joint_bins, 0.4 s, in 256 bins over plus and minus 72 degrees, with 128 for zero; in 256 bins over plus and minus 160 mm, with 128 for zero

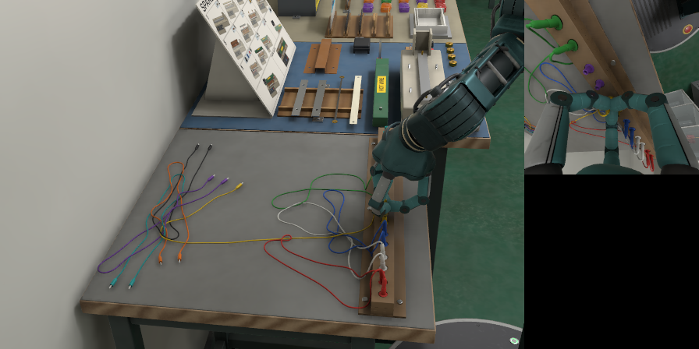R joints -58 -18 98 -44 -96 -56, 257 91 34, 21 0 -98, -48 87 -10, 0, tips 0 -9 134, 4 2 134, -9 5 135. Torso joints 833. Base. Camera 289 978 677, 16 -83 -54, -99 -16 -6

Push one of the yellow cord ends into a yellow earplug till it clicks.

123 128 126 126 127 135 5 128 128 128 128 128 128 128 128 128 128 128 128 128
